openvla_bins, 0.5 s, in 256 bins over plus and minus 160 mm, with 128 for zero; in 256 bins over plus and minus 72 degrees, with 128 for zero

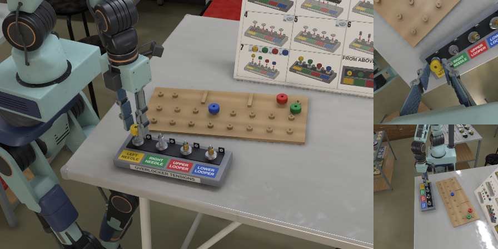R -117 0 1258, 8 77 63, 77 36 -53, 33. Base. Camera 870, -8 -77 -63

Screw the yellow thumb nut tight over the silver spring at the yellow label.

128 127 128 120 51 64 62 128 128 128
